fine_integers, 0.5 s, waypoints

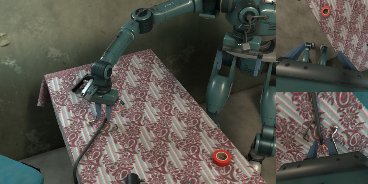R 581 -490 34, 10 -1 -99, 8 -100 2, 30. L 452 -25 285, 0 0 -100, 0 -100 0, 110. Camera 1473 58 967, -72 -32 -62, -38 92 -3
58148,-48970,3410,31200,1330,1581,2967,45166,-2457,28542,31415,30,-17,11000

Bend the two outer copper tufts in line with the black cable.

58232,-48776,1501,31205,1393,1580,1764,45147,-2467,28552,31414,30,-21,11000
